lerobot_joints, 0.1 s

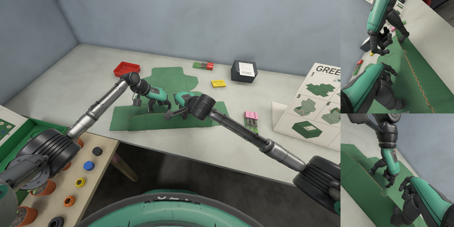R joints 31 32 -55 110 10 -62 42, 479 -30 71, 16 4 -99, 92 34 16, 27, tips 13 18 106, 16 76 108, 6 44 75, -10 40 67, -21 39 60. L joints 41 19 -40 70 66 -68 -58, 524 62 16, 1 0 -100, -20 98 0, 47, tips 13 -5 124, 15 -90 125, 6 -44 73, -10 -40 65, -22 -39 58. Torso joints 303. Base. Head 1 51. Camera 103 1 569, 58 2 -81, 2 -100 0
{"right_j1.pos": 31.3, "right_j2.pos": 31.7, "right_j3.pos": -55.1, "right_j4.pos": 109.8, "right_j5.pos": 10.5, "right_j6.pos": -62.2, "right_j7.pos": 42.4, "right_grip.pos": 28, "right_thumb_x.pos": 13.2, "right_thumb_y.pos": 17.7, "right_thumb_z.pos": 106.2, "right_index_x.pos": 16.4, "right_index_y.pos": 76.1, "right_index_z.pos": 107.5, "right_middle_x.pos": 6.2, "right_middle_y.pos": 43.6, "right_middle_z.pos": 74.5, "right_ring_x.pos": -9.6, "right_ring_y.pos": 40.1, "right_ring_z.pos": 66.5, "right_little_x.pos": -21.2, "right_little_y.pos": 39.1, "right_little_z.pos": 59.8, "left_j1.pos": 40.5, "left_j2.pos": 19.3, "left_j3.pos": -39.7, "left_j4.pos": 69.5, "left_j5.pos": 66.4, "left_j6.pos": -68.2, "left_j7.pos": -57.8, "left_grip.pos": 49, "left_thumb_x.pos": 12.5, "left_thumb_y.pos": -4.7, "left_thumb_z.pos": 123.9, "left_index_x.pos": 15.1, "left_index_y.pos": -90.3, "left_index_z.pos": 125.0, "left_middle_x.pos": 6.2, "left_middle_y.pos": -43.5, "left_middle_z.pos": 72.9, "left_ring_x.pos": -9.6, "left_ring_y.pos": -40.5, "left_ring_z.pos": 64.5, "left_little_x.pos": -21.5, "left_little_y.pos": -39.5, "left_little_z.pos": 58.1, "t1.pos": 303.3, "forward.pos": 0.0, "left.pos": 0.0, "turn_left.pos": 0.0, "pan.pos": 1.4, "tilt.pos": 50.8}

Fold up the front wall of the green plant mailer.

{"right_j1.pos": 31.7, "right_j2.pos": 35.0, "right_j3.pos": -54.3, "right_j4.pos": 118.7, "right_j5.pos": 15.4, "right_j6.pos": -72.6, "right_j7.pos": 40.6, "right_grip.pos": 29, "right_thumb_x.pos": 13.6, "right_thumb_y.pos": 16.3, "right_thumb_z.pos": 105.9, "right_index_x.pos": 16.3, "right_index_y.pos": 76.3, "right_index_z.pos": 107.6, "right_middle_x.pos": 6.2, "right_middle_y.pos": 43.7, "right_middle_z.pos": 74.6, "right_ring_x.pos": -9.7, "right_ring_y.pos": 40.1, "right_ring_z.pos": 66.6, "right_little_x.pos": -20.6, "right_little_y.pos": 39.1, "right_little_z.pos": 59.3, "left_j1.pos": 40.2, "left_j2.pos": 18.9, "left_j3.pos": -39.9, "left_j4.pos": 67.4, "left_j5.pos": 66.5, "left_j6.pos": -67.5, "left_j7.pos": -59.2, "left_grip.pos": 50, "left_thumb_x.pos": 14.7, "left_thumb_y.pos": -3.5, "left_thumb_z.pos": 124.3, "left_index_x.pos": 15.1, "left_index_y.pos": -89.7, "left_index_z.pos": 125.3, "left_middle_x.pos": 6.3, "left_middle_y.pos": -43.2, "left_middle_z.pos": 72.4, "left_ring_x.pos": -9.6, "left_ring_y.pos": -40.5, "left_ring_z.pos": 64.6, "left_little_x.pos": -21.4, "left_little_y.pos": -39.5, "left_little_z.pos": 58.2, "t1.pos": 302.8, "forward.pos": 0.0, "left.pos": 0.0, "turn_left.pos": 0.0, "pan.pos": 1.4, "tilt.pos": 50.7}
